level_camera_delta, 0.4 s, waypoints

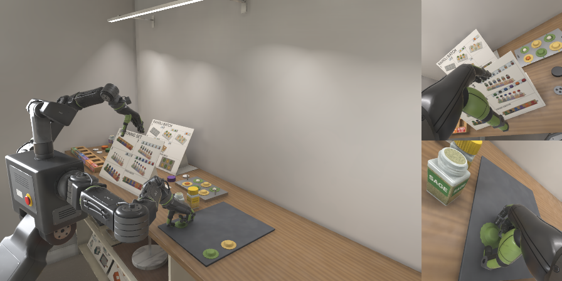R -104 640 1072, 1 100 1, 93 -2 38, 31, tips 15 16 107, 16 79 108, 6 44 71, -10 40 63, -21 39 57. L -368 327 1379, 0 100 0, -60 0 -80, 96, tips 15 12 123, 21 -106 124, 4 -106 125, -13 -107 122, -28 -104 102. Base. Camera 645, 1 25 97, 100 -3 0

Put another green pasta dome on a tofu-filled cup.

R500497500500500500485t501504500i500497500m500500495r500500497l501500497 L501500501500500500500 B500500500
